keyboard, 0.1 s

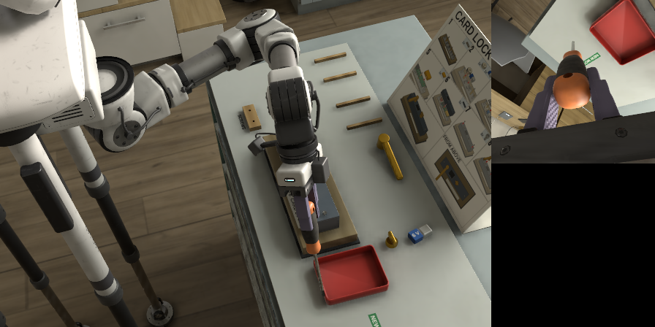R 24 914 624, 10 90 -42, 34 36 87, 31. Base. Camera 2013, -7 77 64, 100 10 0

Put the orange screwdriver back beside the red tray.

> a4 f7 s13 k1 e11 l6 x8
